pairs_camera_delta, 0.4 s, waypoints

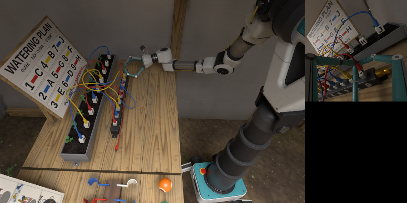R -200 -201 1102, -96 29 0, 11 34 93, 9, tips 0 -9 165, 12 8 168, -8 2 165. Base. Camera 786, 1 -66 -76

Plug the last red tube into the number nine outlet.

position x=+0 y=+0 z=+0 grip=-9 thumb thumb_x=+0 thumb_y=+4 thumb_z=-2 index index_x=-11 index_y=-7 index_z=-6 middle middle_x=+6 middle_y=-1 middle_z=-3
